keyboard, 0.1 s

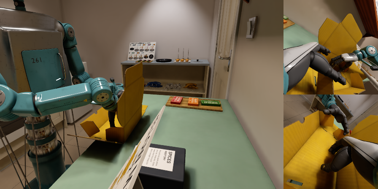R -107 354 625, 1 100 0, 45 -1 89, 54, tips 18 12 125, 21 81 126, 4 81 126. L -111 292 750, -29 11 -95, -95 5 29, 96, tips 21 12 123, 21 -105 124, 4 -106 125. Base. Camera 1162, -1 32 95, 100 3 0

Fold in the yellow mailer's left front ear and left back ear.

L> thumb -1 0 0
